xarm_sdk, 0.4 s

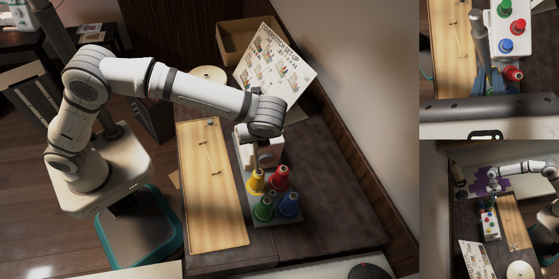R 408 477 1156, -33 23 -92, 42 91 7, 10. Base. Camera 721 135 1762, -52 31 -80, 57 82 -5
arm.set_servo_cartesian([407.9, 477.3, 1155.9, 175.5, -23.3, 156.9])
arm.set_gripper_position(80)
base.move(0.0, 0.0, 0.0)

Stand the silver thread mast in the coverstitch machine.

arm.set_servo_cartesian([493.1, 497.3, 1159.5, 179.0, -40.5, 153.8])
arm.set_gripper_position(3)
base.move(0.1, 0.0, 0.0)
